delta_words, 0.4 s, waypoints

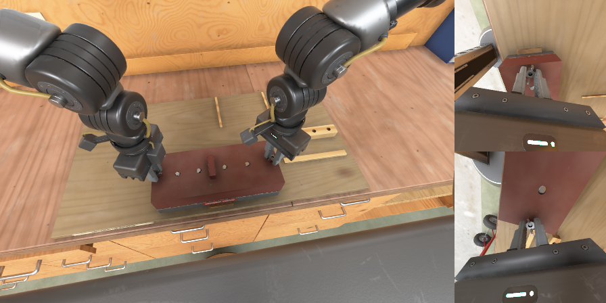R 115 442 274, 0 100 0, -65 0 76, 17. L -175 443 229, 0 100 0, 18 0 98, 17. Base. Head -9 57. Camera 564, 0 84 55, 100 0 0

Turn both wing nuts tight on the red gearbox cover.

R right 1 cw 52 close 17 L right 1 down 1 near 1 cw 51 close 17 B500500500
